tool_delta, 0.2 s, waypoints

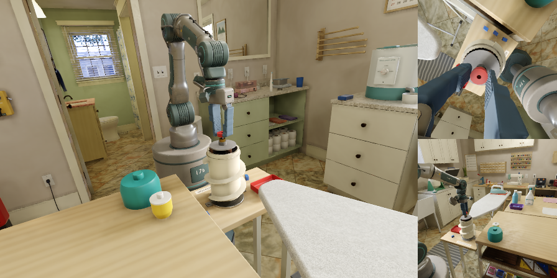R 13 221 673, -1 100 0, -67 0 74, 32. Camera 481, -3 34 94, 100 9 0

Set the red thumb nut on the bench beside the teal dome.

R500500492500500500490
